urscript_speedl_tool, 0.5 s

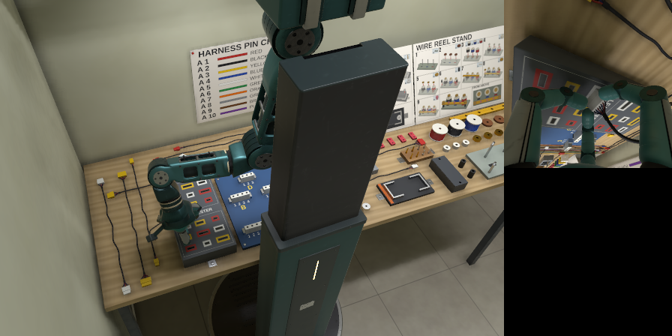R -179 1089 730, 7 97 25, -31 -22 93, 23, tips 0 -10 130, 22 13 138, -21 12 138. Base. Camera 1924, 1 75 67, 100 -2 0

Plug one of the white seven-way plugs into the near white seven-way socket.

speedl(in_tool([0.000, 0.000, 0.000, 0.00, 0.00, 0.00]), a=5)
rq_move(241)
set_thumb([0.000, 0.000, 0.000])
set_index([0.000, 0.000, 0.000])
set_middle([0.000, 0.000, 0.000])
set_base([0.000, 0.000, 0.000])
